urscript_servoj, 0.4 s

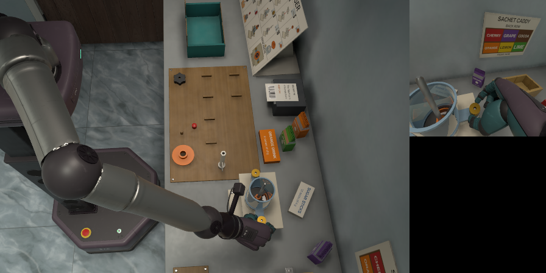R joints 62 87 36 66 55 8 -76, 627 -329 149, 30 40 -86, 82 -57 2, 15, tips 15 26 124, 15 67 126, 7 44 74, -10 40 66, -21 39 60. Torso joints 944. Base. Camera 437 -541 1163, 4 43 -90, 100 -6 1
servoj([1.0771, 1.5162, 0.6205, 1.1536, 0.9670, 0.1352, -1.3261])
rq_move(215)
set_thumb([0.015, 0.026, 0.124])
set_index([0.015, 0.067, 0.126])
set_middle([0.007, 0.044, 0.074])
set_ring([-0.010, 0.040, 0.066])
set_little([-0.021, 0.039, 0.060])
set_torso([0.944])
set_base([0.000, 0.000, 0.0000])

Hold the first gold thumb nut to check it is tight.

rq_move(255)
set_thumb([0.015, 0.034, 0.123])
set_index([0.016, 0.056, 0.124])
set_middle([0.006, 0.044, 0.074])
set_ring([-0.010, 0.041, 0.066])
set_base([0.000, 0.000, 0.0005])
